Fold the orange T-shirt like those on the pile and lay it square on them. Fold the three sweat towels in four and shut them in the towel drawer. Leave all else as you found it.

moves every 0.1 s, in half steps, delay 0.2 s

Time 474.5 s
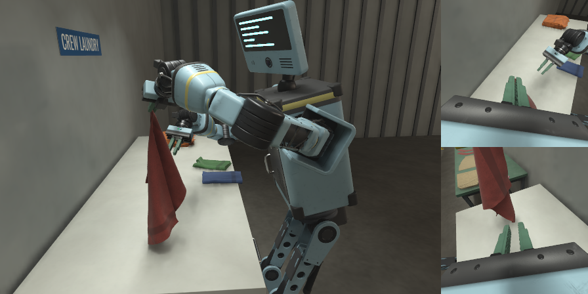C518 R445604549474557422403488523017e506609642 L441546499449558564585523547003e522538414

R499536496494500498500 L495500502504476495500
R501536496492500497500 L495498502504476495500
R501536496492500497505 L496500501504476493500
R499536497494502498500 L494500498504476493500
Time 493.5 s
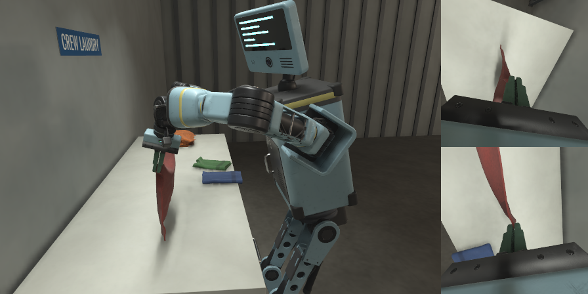C518 R440592583475596488404474494003e495574645 L447592476474596509404474494003e518534419

hold
B497499500
B489497500
R502498501 B478494500
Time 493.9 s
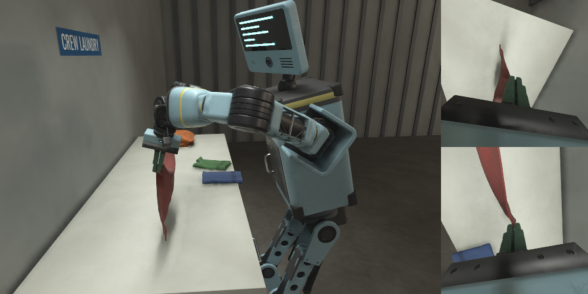C518 R440592583475596488404474494003e495574645 L447592476474596509404474494003e518534419

B468491500
B459489500
B450487500
B445485500
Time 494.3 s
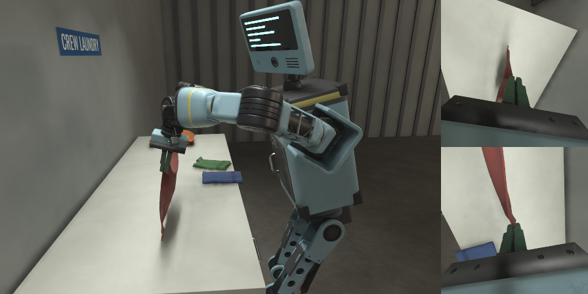C518 R450592587475596488403475494003e508574650 L457592479474596509404474494003e531534424

B441483501
B438483501
B437483500
B439483500
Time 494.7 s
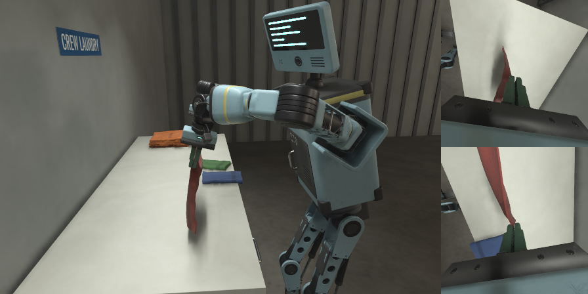C518 R475592595475596488404474494003e533574658 L482592488474596509404474493003e557534432

B442484500
B446485500
B454487500
B462490501
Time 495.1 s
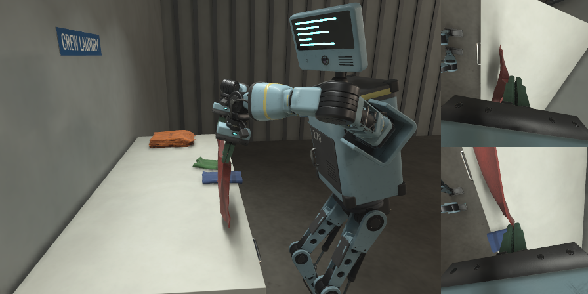C518 R502592604475596487404474494003e559574667 L509592497473596509404474493003e583534441

B471492501
B481495500
B491498500
hold
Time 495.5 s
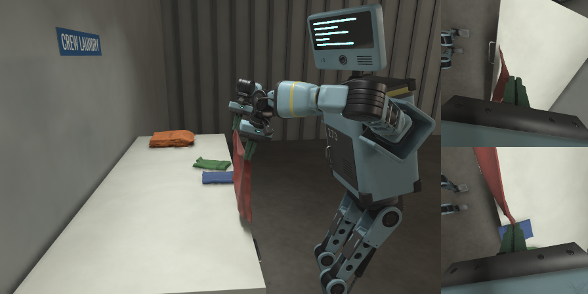C518 R518592609475596487404474493003e572574671 L525592502473596509404474493003e596534446

hold
hold
hold
L504498501
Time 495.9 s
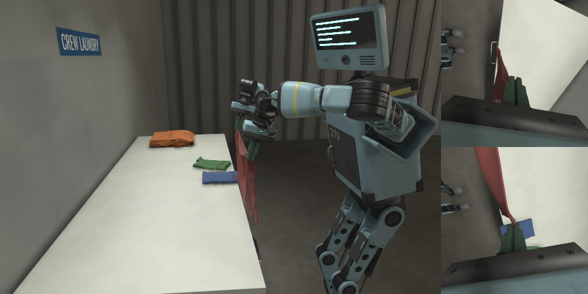C518 R518592609475596488404474493003e572574671 L525592502474596509404474493003e597534446

hold
hold
hold
hold
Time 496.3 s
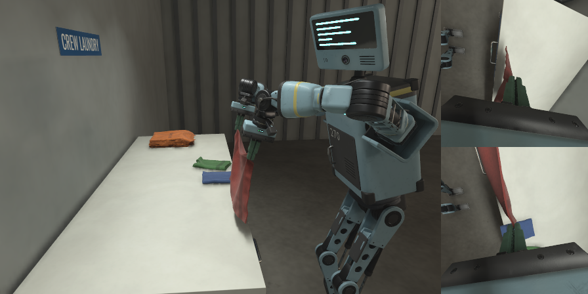C518 R518592609475596487404474493003e572574671 L525592502473596509404474493003e597534446

R510500501 L510500501500502500500
R522502503e509492516 L521502501500504500500
R532504505e516484527 L531502502497506501500
R540502505e517490525 L539502503497506501500
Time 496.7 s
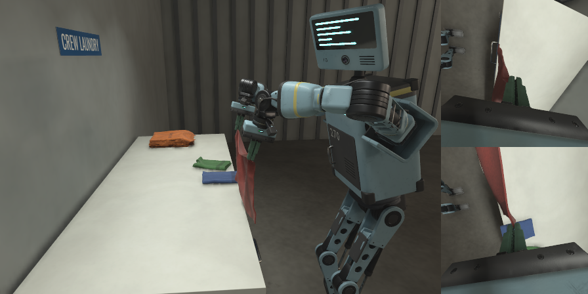C518 R520592610475596488404474493003e573574673 L527592502474596509404474494003e598534445

R544504507e516500522 L542504502498506499500
R540506505e514502520 L540504501498508499500
R531504502 L531504502498506499500
R522500503 L521500501498504499500
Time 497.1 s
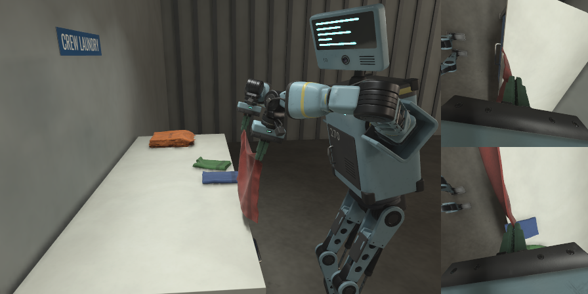C518 R528593611475596488404474494003e577573679 L535593503473596509404473500003e602534441

R512502502 L511502499
hold
hold
hold
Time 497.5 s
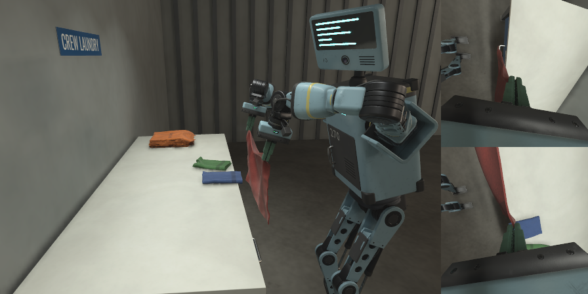C518 R532594611475596488404474493003e578573680 L539593503474596509404473503003e603534440

hold
hold
R498508499501502498500 L499508502e495514496
R498524499e489532494 L499524502501500498500e483550488
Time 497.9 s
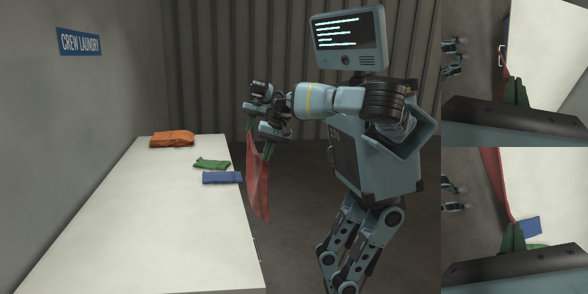C518 R532594611475596488404474493003e578573680 L539593503474596509404473503003e603534440

R497540501501500498500e483558494 L498542499501500496500e475584481
R498546499e480568497 L496548499e473598480
R500554500501500498500e480572497 L500552500501500498500e472606482
R500548500500500500500e484566499 L502546501500500500500e477596486
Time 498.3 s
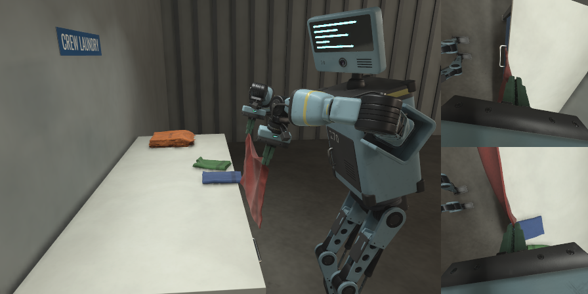C518 R532601611477597488403476494003e575584679 L539601503476597509403475503003e598550437

R502540501e485558499 L500540500e482580490
R502534501e484554497 L500536500e485572493
R500534500e484550497 L500534500e485568495
R500538500e486552497 L500538500e487572495
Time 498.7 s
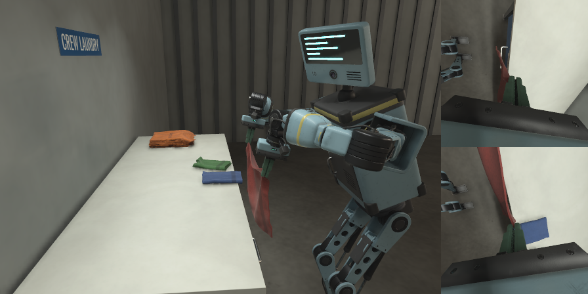C518 R532611611477597488403476494003e572597679 L539611503476597509403475503003e594569434

R500538500499500502500e489554496 L502538501499500502500e486574497
R500534500e491548497 L502534501e488566498
R500532500e491542497 L500532500e487562500
R502532501e491542497 L500534500e487566502
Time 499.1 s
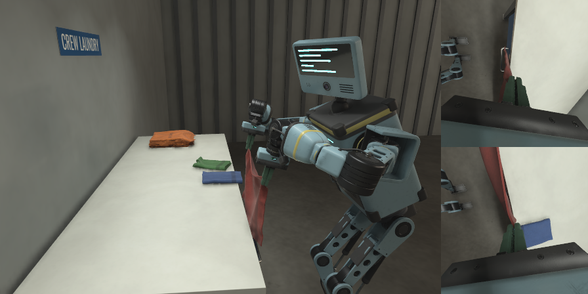C518 R532620611476596488403476494003e569609678 L539619503475596509403474503003e591585433

R502532501e491544497 L500534500500500500500e487570502
R500524500499500502500e489540494 L500524500499500502500e484566505
R500512500e491526495 L500512500e485552507
L500502500e492526504
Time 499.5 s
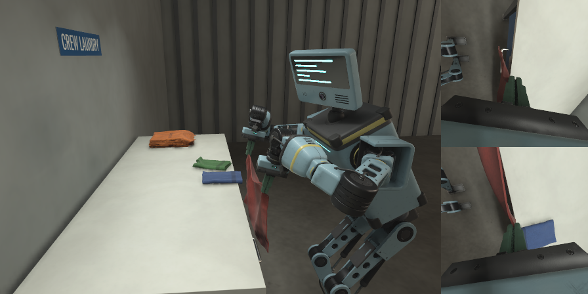C518 R532627611476596488403475494003e567618677 L539627503475596509403474503003e588599434

Le497508501
R500502500
hold
hold
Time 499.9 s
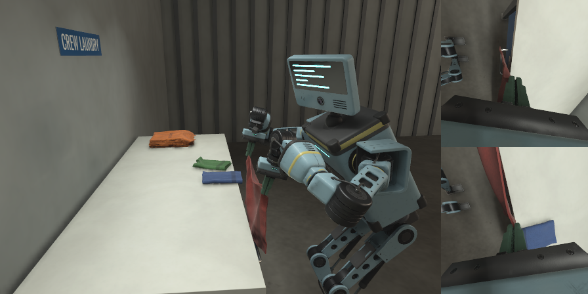C518 R532627611475596488403475494003e566619677 L539627503474596509404473503003e587603435

hold
hold
hold
hold
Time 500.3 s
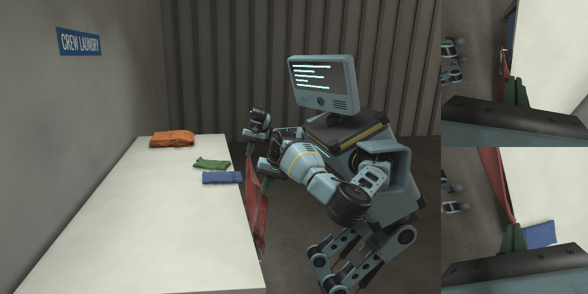C518 R532627611475596488403475494003e566619677 L539627503474596509404474503003e587603435

hold
hold
hold
hold
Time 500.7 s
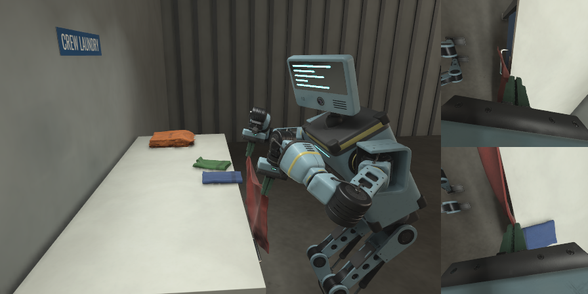C518 R532627611475596488403475494003e566619677 L539627503474596509404474503003e587603435

hold
hold
hold
hold
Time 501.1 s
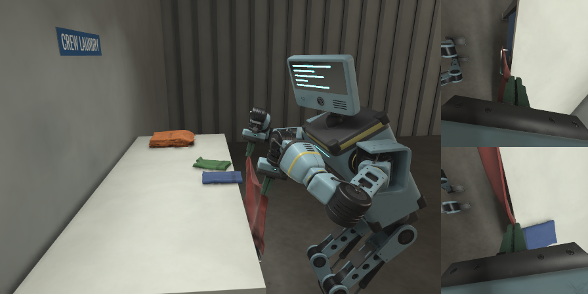C518 R532627611476596488403475494003e566619677 L539627503474596509404474503003e587603435

hold
hold
hold
hold
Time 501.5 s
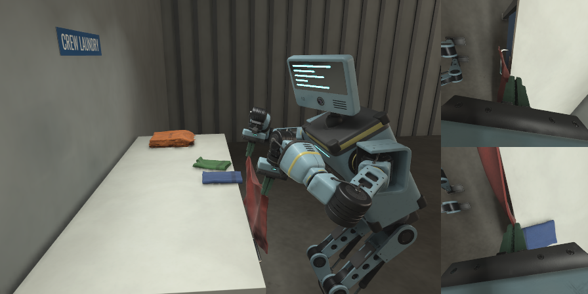C518 R532627611476596488403475494003e566619677 L539627503474596509404474503003e587603435

hold
hold
hold
hold
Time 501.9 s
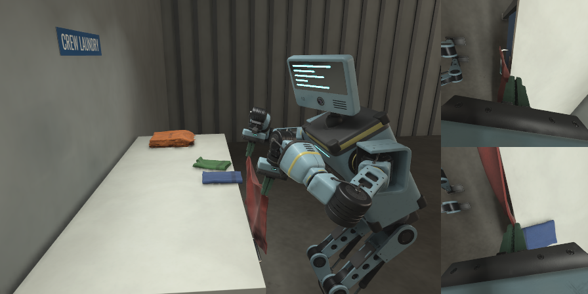C518 R532627611476596488403475494003e566619677 L539627503474596509404474503003e587603435

hold
hold
hold
hold
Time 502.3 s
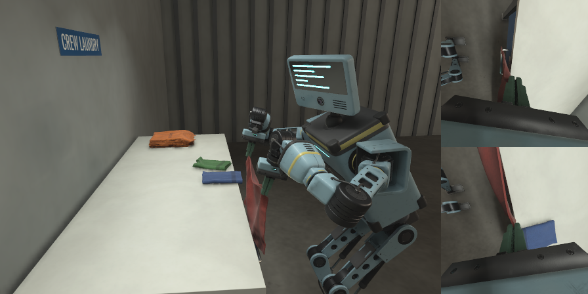C518 R532627611476596488403475494003e566619677 L539627503474596509404474503003e587603435

hold
hold
hold
hold
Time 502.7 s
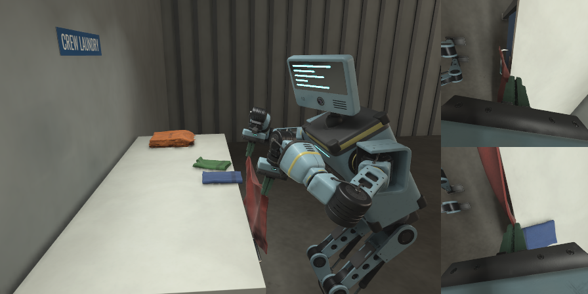C518 R532627611476596488403475494003e566619677 L539627503474596509404474503003e587603435

hold
hold
hold
hold
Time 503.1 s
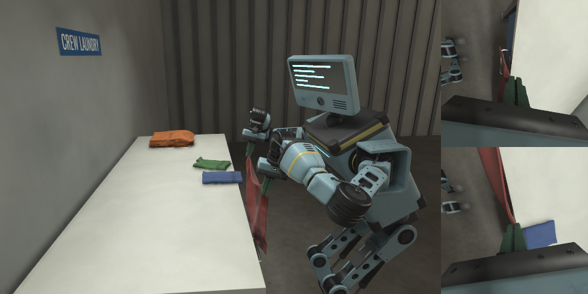C518 R532627611476596488403475494003e566619677 L539627503474596509404474503003e587603435

hold
hold
hold
hold
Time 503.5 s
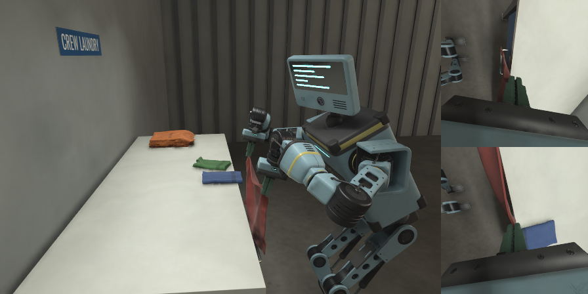C518 R532627611476596488403475494003e566619677 L539627503474596509404474503003e587603435

hold
R490504499 L492504499
R479508499e500492500 L479510499501502498500
R469514498501500498500e501482504 L469514498499504497500
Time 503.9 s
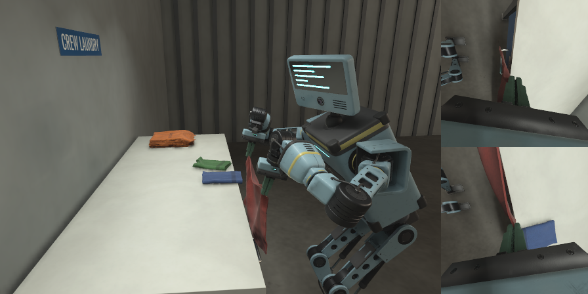C518 R532627611475596488403475494003e566620677 L539627503474596509404474503003e586603435

R460518499e499478504 L463516498499506497500
R458520498501500498500e496480501 L459520497
R458518498501500496500e494480498 L459520497499504497500
R461518497e495484496 L459518497499506497500
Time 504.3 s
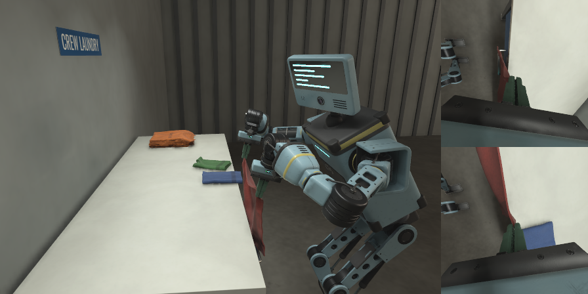C518 R524631611477597488403476494003e566616677 L531631502476597509403476506003e584605437

R459518497501500498500e492494491 L459520497499506497500
R459520497499500497500e488498485 L460522499
R461520497499500497500e490506486 L461522497501502498500
R460520499501500498500e487506481 L461522497499502497500
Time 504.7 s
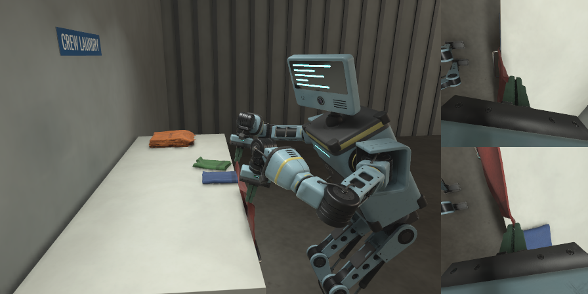C518 R515635610479597489403479494003e564613675 L522635502479597509403478510003e580606441

R461522497501500496500 L461522497499502496500
R461524497 L463524498
R461524497499500496500 L463524498501500496500
R461524497 L461522497499500496500
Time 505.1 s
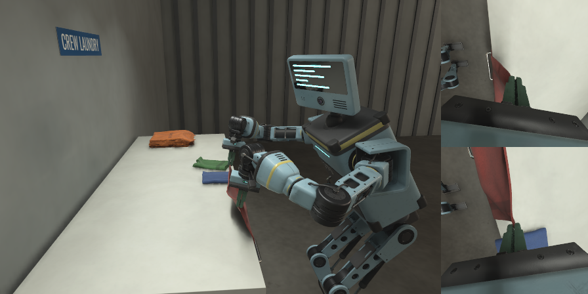C518 R507640610482598489402482493003e561615671 L514640501482598510403481511003e576608445

R461522497501500496500 L461520497499500496500
R461520497501500496500 L461520497499500496500
R459516497501500496500 L461518497
R458516498501502496500 L459516497501500496500
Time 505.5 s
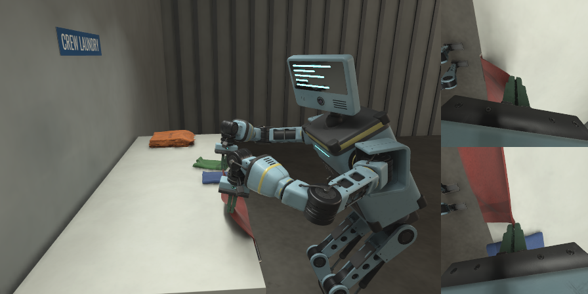C518 R498645609486598489401485493003e558616665 L505645501485598510402484511003e572610451

R456514498499502497500 L457516496499500496500
R457514496499500497500 L456514498499500496500
R459512497501500496500 L458512498
R467508497 L467508497501500498500
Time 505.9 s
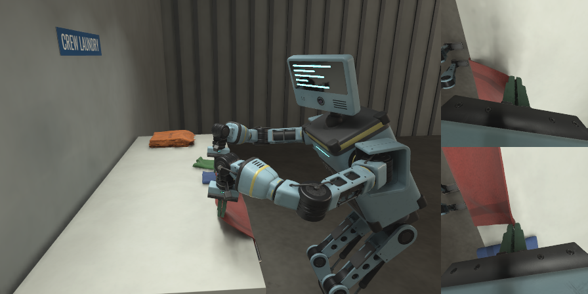C518 R489649609489599489401489494003e554615657 L496649500489599510401488511003e567610458

R477504499501500498500 L479506499
R489502501 L489502501
hold
hold
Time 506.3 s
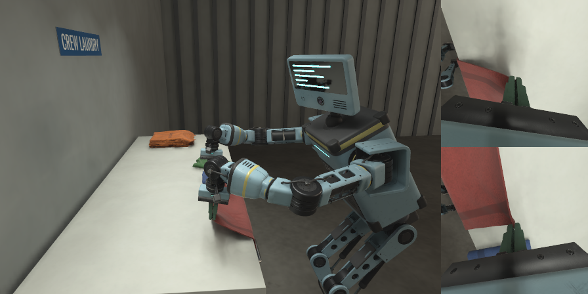C518 R482650608492599489401491494003e552613651 L489651500490599510401489511003e564610463

R500500500
hold
L500500500499500497500
hold
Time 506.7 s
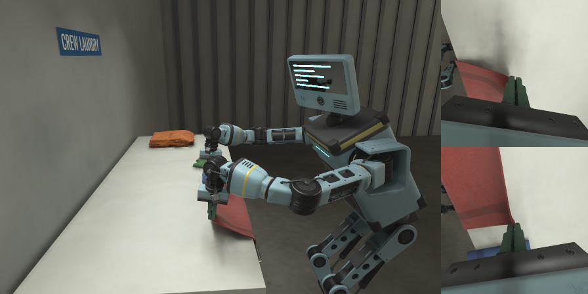C518 R482650608492599489401491494003e552614652 L489651500490599510401489511003e564610463

hold
hold
hold
hold
